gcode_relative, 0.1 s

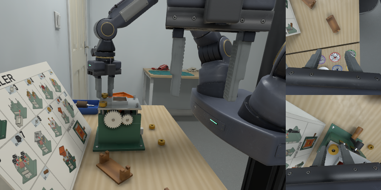R 519 -112 158, 0 0 -100, -83 -56 0, 36. L 374 331 292, 0 0 -100, -96 27 0, 60. Base. Camera 490 552 345, -16 -95 -27, -99 15 6

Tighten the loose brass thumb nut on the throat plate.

T1 G91 G1 X0.0 Y0.0 Z0.0 A0.0 B0.0 C11.9 S35.6
